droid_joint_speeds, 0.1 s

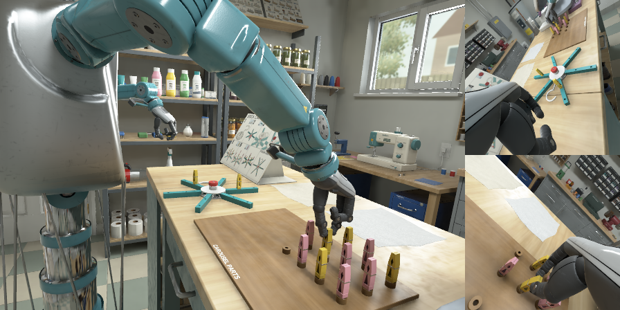R joints 40 92 -70 92 69 -24 33, 385 -581 77, -4 1 -100, 97 -26 -4, 2, tips 15 34 124, 16 59 125, 6 44 74. L joints 52 60 -61 126 70 -59 0, 377 164 153, 0 0 -100, -50 87 0, 6, tips 17 -31 107, 18 -62 108, 6 -44 74. Torso joints 434. Base. Camera -95 -855 316, 62 76 -19, 78 -62 5

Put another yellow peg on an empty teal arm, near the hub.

[0.15, 0.31, 0.26, 0.33, 0.33, -0.39, -0.21, 1.00, 0.005, 0.040, -0.018, 0.006, -0.035, -0.018, 0.000, 0.000, 0.000, 0.00, 0.00, 0.00, 0.00, 0.00, 0.00, 0.00, 0.93, 0.000, 0.000, 0.000, 0.000, 0.000, 0.000, 0.000, 0.000, 0.000, 0.000, 0.000, 0.000, 0.00]
